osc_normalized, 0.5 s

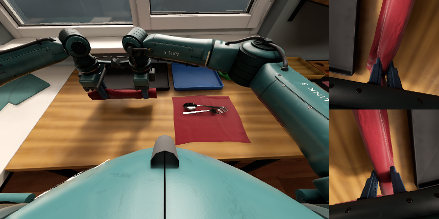R 479 79 69, 6 -1 -100, 100 3 6, 26. L 473 249 70, 6 -1 -100, -100 -4 -6, 11. Base. Head 0 52. Camera 105 0 431, 62 0 -78, 0 -100 0

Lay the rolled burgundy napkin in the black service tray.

[0.201, 0.000, 0.017, -0.001, -0.094, 0.000, 0.57, 0.207, -0.004, 0.018, 0.001, -0.087, 0.007, 0.84, 0.000, 0.000, 0.000, 0.000, 0.000]
